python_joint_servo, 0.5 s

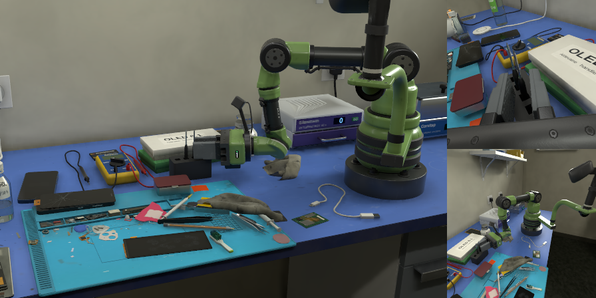R joints -17 83 108 37 -120 -140, 398 135 69, 93 36 -7, 36 -93 1, 22. Camera -123 1282 529, 35 -87 -34, -92 -38 2
arm.servo_j([-0.300, 1.451, 1.888, 0.653, -2.103, -2.447])
arm.gripper.move(0.022)

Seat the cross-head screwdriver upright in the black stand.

arm.servo_j([-0.287, 1.296, 2.176, 0.687, -2.186, -2.404])
arm.gripper.move(0.028)
